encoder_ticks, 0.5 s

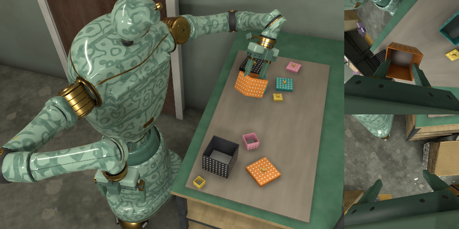R joints 141 74 -112 123 -114 118 -112, 420 -339 189, 0 0 -100, 87 50 0, 110. L joints 39 70 -2 116 152 -122 51, 430 326 182, 6 -54 -84, 50 74 -45, 57. Torso joints 207. Camera 927 -596 1121, -48 46 -74, 74 67 -7
3650,2888,773,3448,749,3386,779,110,2497,2842,2029,3365,3774,662,2625,57,207

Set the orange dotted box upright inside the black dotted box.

3649,2888,772,3447,749,3385,779,110,2818,2674,1719,3325,3781,661,2612,61,207
